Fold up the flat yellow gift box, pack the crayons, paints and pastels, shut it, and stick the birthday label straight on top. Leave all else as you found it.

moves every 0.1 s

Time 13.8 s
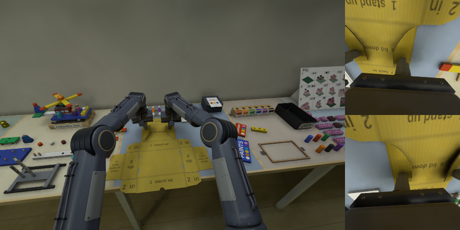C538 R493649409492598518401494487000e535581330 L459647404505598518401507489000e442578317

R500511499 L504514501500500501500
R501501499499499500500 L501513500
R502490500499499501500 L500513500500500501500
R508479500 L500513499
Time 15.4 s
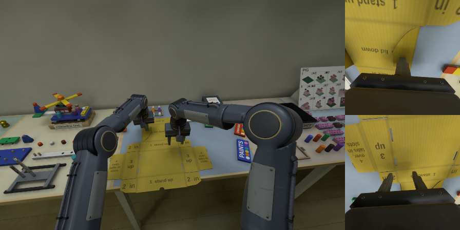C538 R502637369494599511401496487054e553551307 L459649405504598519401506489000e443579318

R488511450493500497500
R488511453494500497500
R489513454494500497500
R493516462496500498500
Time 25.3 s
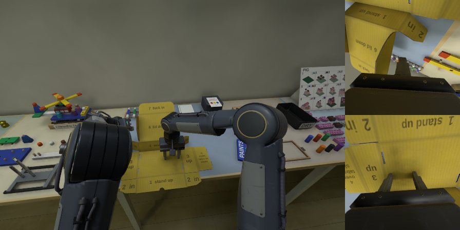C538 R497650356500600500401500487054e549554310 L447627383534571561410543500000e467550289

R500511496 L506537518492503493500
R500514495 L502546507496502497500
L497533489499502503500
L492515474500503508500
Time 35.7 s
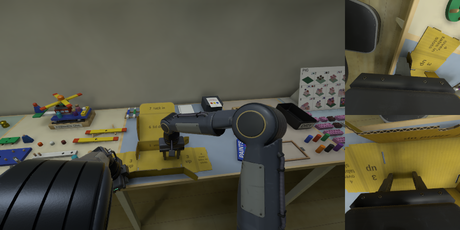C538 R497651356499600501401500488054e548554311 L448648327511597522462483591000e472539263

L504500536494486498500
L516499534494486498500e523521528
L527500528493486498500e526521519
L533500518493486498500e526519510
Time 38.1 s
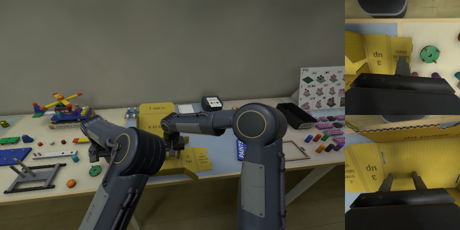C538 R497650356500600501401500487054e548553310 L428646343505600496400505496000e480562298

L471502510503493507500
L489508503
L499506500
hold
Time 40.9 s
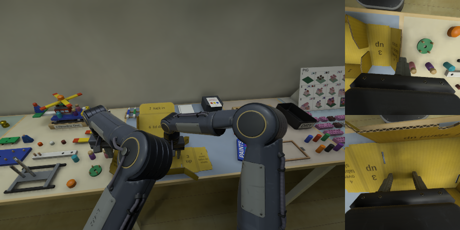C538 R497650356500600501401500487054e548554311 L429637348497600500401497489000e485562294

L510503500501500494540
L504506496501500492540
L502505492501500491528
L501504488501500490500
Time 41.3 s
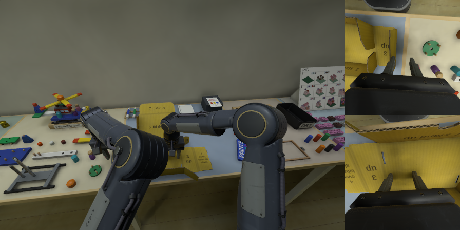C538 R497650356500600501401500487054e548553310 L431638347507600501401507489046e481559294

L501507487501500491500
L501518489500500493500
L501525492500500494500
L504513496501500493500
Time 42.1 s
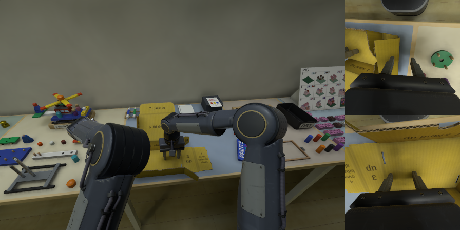C538 R497650356500600501401500487054e549553310 L437640343529595508405530491045e474553291

L532481504515500499500e512481464
L535485504518501500500
L534492504518501501500
L533498504517500503500
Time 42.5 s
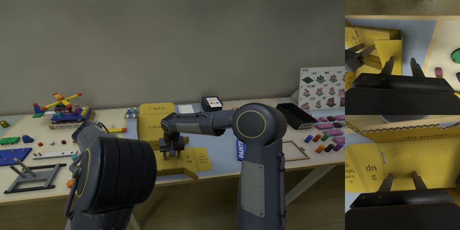C538 R497651356500600501401500487054e548554311 L450634345530590530405532499046e480546275

L528501504516499504500
L521503502515498505500
L515505501514497507500
L509507501512496509500
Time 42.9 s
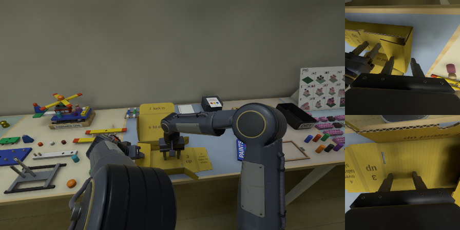C538 R497651356500600501401500487054e548554311 L459635346522583551403524502046e487546263

L505509504511495511500
L502512510509493511500
L500516515508493511500
L498518518506492510500e530527510
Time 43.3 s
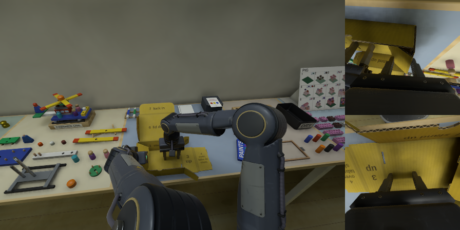C538 R497651356500600501401500487054e548554311 L461640350504577564400508496046e497552260

L497517516504493509490
L495512510503496506464
L491506503
L488501500
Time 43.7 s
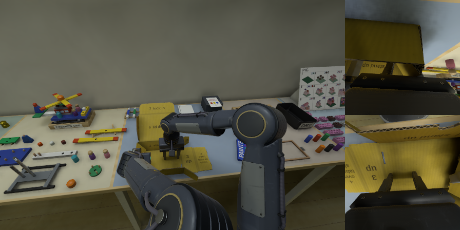C538 R496650356499600501401499488054e548554311 L459645354493574566400499490040e504559264

L486500500
L487500500
L489499500501498498500
L491499500
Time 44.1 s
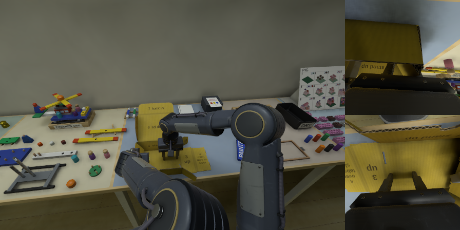C538 R495650356499600501401499488053e547554311 L458645354493575565400498491038e503559265

hold
hold
hold
hold
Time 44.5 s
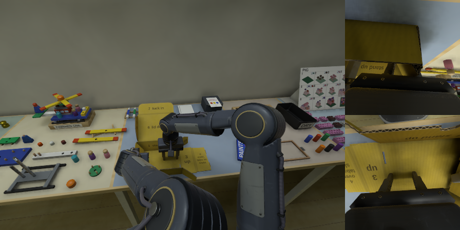C538 R495650356499600501401499488053e547554311 L457646354493576564400498491035e502558265

hold
hold
hold
hold
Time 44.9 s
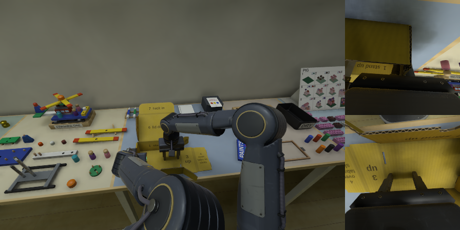C538 R496650356499600501401500488054e548554311 L455646354493576565401500489011e502558266

hold
hold
hold
hold
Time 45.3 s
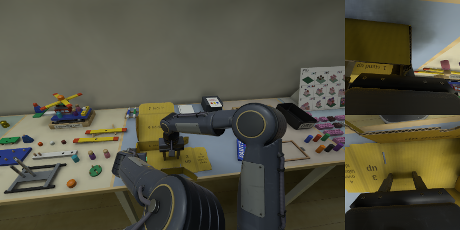C538 R497650356499600501401500488054e548554311 L455646354493575565401500489011e502558266

hold
hold
L502502501
L502506501
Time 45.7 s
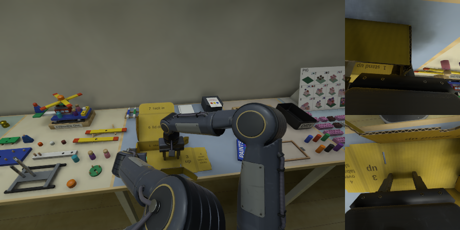C538 R497651356499600501401500488054e548554311 L455646354493575566401500489011e503558267

L502509501
L502512501e513516506
L503514501e513517506
L503514501
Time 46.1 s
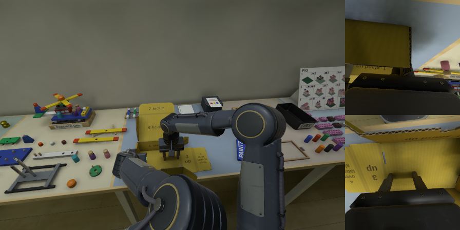C538 R496651356499600501401500488054e548554311 L455647354493575566401500489011e503560268

L503513501
hold
hold
L503511501503501500497
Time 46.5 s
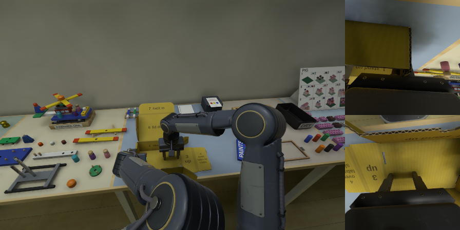C538 R496651356499600501401500488054e548554311 L455647354492576565401500489010e502559268

L503511502
L503511501503501500508
L503512501502501500490
L503513501
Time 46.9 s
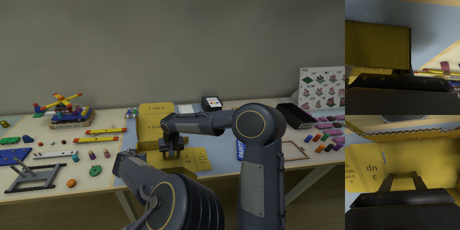C538 R496650356499600501401500488054e548554311 L455647354493576565401500489009e502559268

L503515501
hold
L503514502503501501509
hold
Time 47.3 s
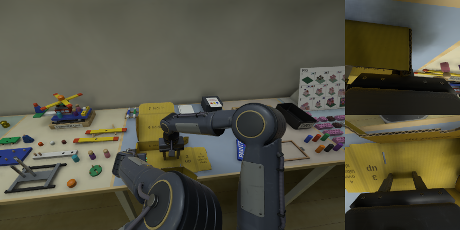C538 R496651357499600502401500488054e548554312 L455647354493576565401502488009e501558269

hold
R500501501500500500500 L500501501500500500500
hold
hold
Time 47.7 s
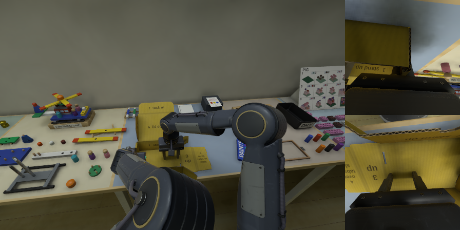C538 R496650356500600502401500488054e548553310 L455647354494578562401501489010e499556267

hold
hold
R502509497499500500500 L503508500505500500500
R503515495498499500500 L504514500507500501500
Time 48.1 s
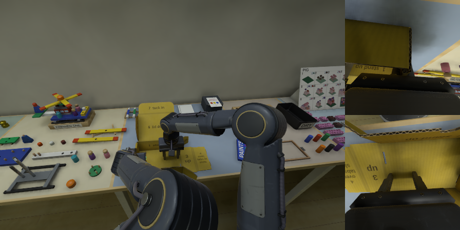C538 R496650356499600502401499488054e548554311 L455647354494576564401502488010e501557268

R503516495 L504515500506500501500
hold
hold
hold
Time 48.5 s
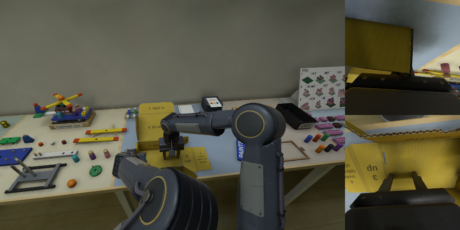C538 R497651357499600502401500488054e548554312 L455647355494574567401504487011e500557269

L503516498503502504500
hold
hold
R508496496502500506500
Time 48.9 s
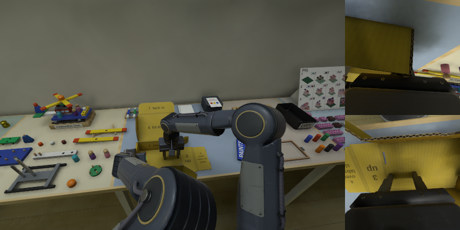C538 R496650357499600502401500488054e548554312 L455647355495574567401506486011e500557269

R515478498507501512460
R524468507511501516460
R532469513511501516460
R537475517510501516460
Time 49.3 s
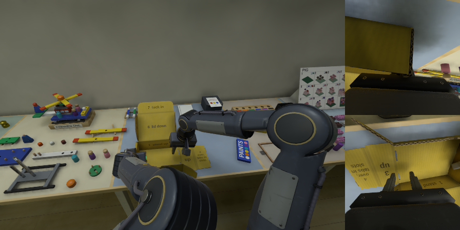C538 R506640359480597515402482488031e564547299 L455647356494574567401505485011e500557269

R536476520510501516469
R527478529511501516500
R513481539511501515500
R496487548509501512500
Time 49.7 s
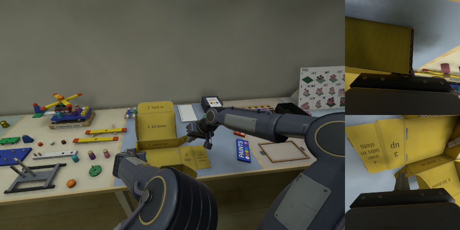C538 R517632368461588528408464485000e576547292 L455647356493574567401505485011e500557269

R482494551506501509500
R475503550505501507500
R477512545505501506500
R485529528504500504500
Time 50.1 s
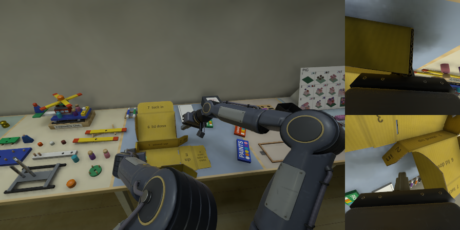C538 R510631391450578537414452483000e575557307 L455647355493574567401506484011e500557269

R494541508
R504533488500500497500
R510514475500500492500
R514504468500500490500
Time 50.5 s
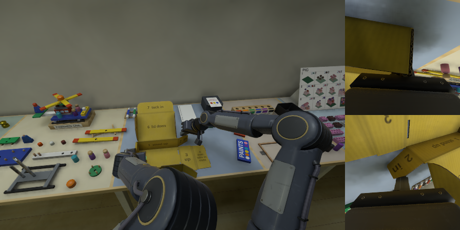C538 R511643389452579538412456482000e574559309 L455647355493574567401506484011e500557269

R514503468500500490500
R513502466500500487500
R508501465499500484500e480475475
R496500463499500485500
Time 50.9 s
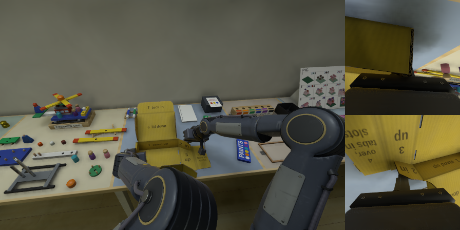C538 R516644375467587538406473481000e569548299 L455647356493574567401505484011e500557269

R485500464499500489500
R476500472499500494500
R471500481498500497500
R467500492
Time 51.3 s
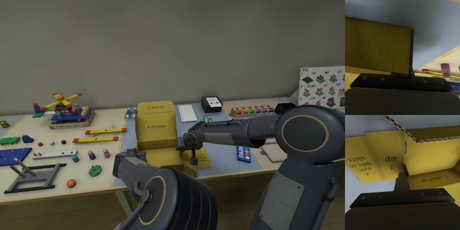C538 R508644363477590537403483482000e559543293 L455647356493574567401505484011e500557269

R465500500498500499500
R471500508498500500500
R479501512498500500500
R487500512498501500500
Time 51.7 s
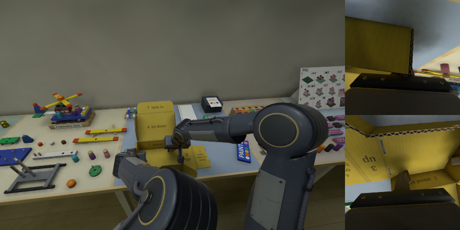C538 R496644365478591534403483483000e552545298 L455647356493574567401506484011e500557269

R492500508498500499500
hold
hold
R500500501
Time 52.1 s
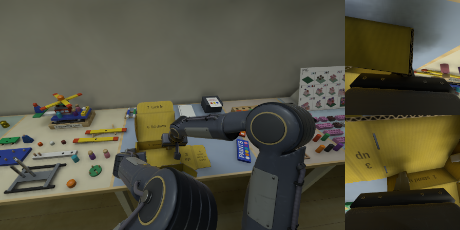C538 R494644367479592533403484483000e550546301 L455647356493574567402506484011e500557269

hold
hold
R500500500499501500500
R501499497
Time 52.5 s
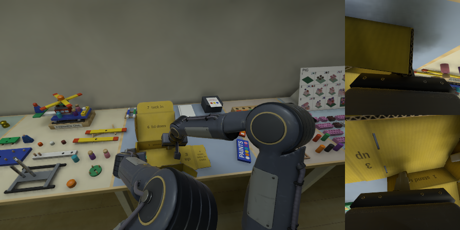C538 R494644367479592532403483484000e550546301 L455647356493574567402506484011e500557269

R507495479498500499500
R514490460497500499500
R521482454494500498500
R526476459491500497500
